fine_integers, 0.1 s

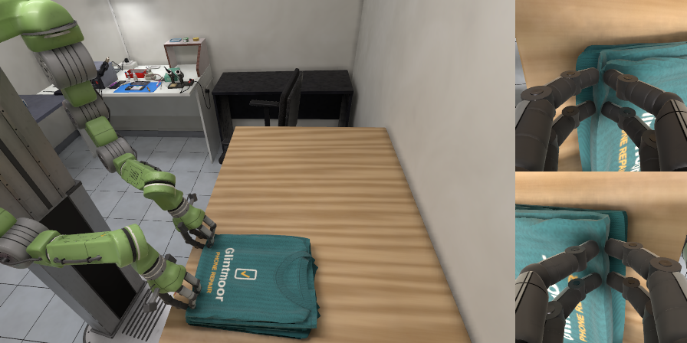R 520 -137 71, 35 7 -93, -92 -16 -36, 3, tips 18 -8 147, 18 11 148, -18 12 148, -18 -7 147. L 486 50 70, 35 7 -94, 92 17 35, 2, tips 18 9 146, 18 -9 147, -18 -12 147, -18 8 146. Base. Camera 846 -420 809, -26 72 -64, 96 28 -7
52041,-13694,7066,-21749,18233,-3345,296,1795,-843,14665,1843,1053,14822,-1842,1185,14762,-1842,-674,14693,48553,4980,6953,18450,22178,4077,155,1792,899,14650,1842,-855,14674,-1842,-1197,14728,-1842,761,14600,0,0,0

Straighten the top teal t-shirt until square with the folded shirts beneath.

51322,-13873,7200,-21764,18230,-3344,0,1810,436,14042,1842,-1117,13754,-1842,-895,13768,-1842,1206,13722,47833,4800,6995,18451,22191,4062,0,1806,-292,14120,1842,849,13870,-1842,749,13859,-1842,-1005,13780,-2,3,0
